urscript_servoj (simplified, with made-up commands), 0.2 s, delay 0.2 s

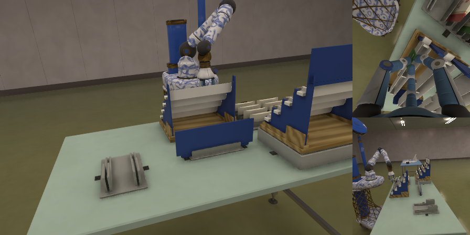R joints -64 45 -77 140 70 49 -64, 373 -6 120, 8 1 -100, 100 -3 8, 10, tips 0 -8 146, 14 7 147, -13 8 147. Torso joints 522. Base. Camera 1552 -500 492, -90 24 -36, 28 96 -7
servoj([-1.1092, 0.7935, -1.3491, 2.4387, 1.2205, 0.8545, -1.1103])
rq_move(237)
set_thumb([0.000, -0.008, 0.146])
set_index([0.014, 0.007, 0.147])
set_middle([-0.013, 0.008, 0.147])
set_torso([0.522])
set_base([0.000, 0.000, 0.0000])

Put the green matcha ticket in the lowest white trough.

servoj([-0.7568, 0.8109, -1.2872, 2.3765, 1.2262, 0.8660, -1.3837])
rq_move(255)
set_thumb([0.000, -0.004, 0.143])
set_index([0.014, 0.004, 0.147])
set_middle([-0.012, 0.004, 0.146])
